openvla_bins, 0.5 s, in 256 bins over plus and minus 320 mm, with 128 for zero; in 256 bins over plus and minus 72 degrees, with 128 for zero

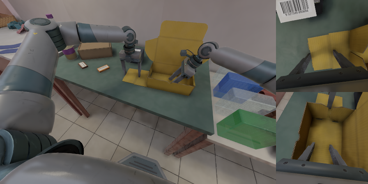R 217 -66 645, -41 49 77, 29 -73 62, 64. L -42 -130 706, 4 66 75, 96 18 -22, 98. Base. Head 17 49. Camera 464, 0 -65 -76

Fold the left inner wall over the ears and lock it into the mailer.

128 128 128 128 128 128 127 129 124 123 128 128 128 193 128 128 128 128 128
